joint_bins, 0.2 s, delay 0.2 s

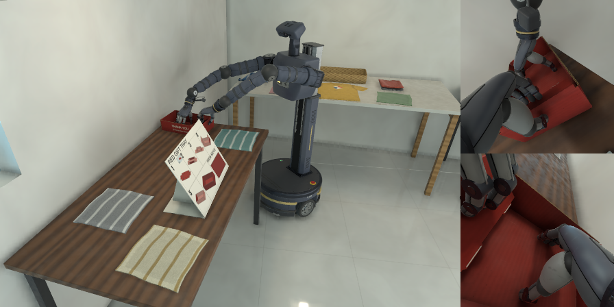R joints 80 25 -97 43 104 -39 -20, 750 -202 796, 3 1 -100, 86 51 3, 96, tips 14 -9 122, 21 104 125, 3 107 126, -12 107 122, -28 103 103. L joints 106 -3 -147 65 37 11 94, 663 -85 847, 13 -19 -97, -57 79 -23, 31, tips 16 -26 123, 21 -70 125, 4 -74 124, -12 -74 122, -28 -76 109. Torso joints 615. Base. Camera 1477 1629 1703, -43 -75 -50, -86 51 -1

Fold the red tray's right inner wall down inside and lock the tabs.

128 128 128 129 128 128 129 255 128 128 128 128 128 128 128 128 128 128 128 128 128 128 128 126 124 128 120 90 139 168 93 128 129 128 128 127 128 128 128 128 128 131 128 128 131 128 128 128 128 128
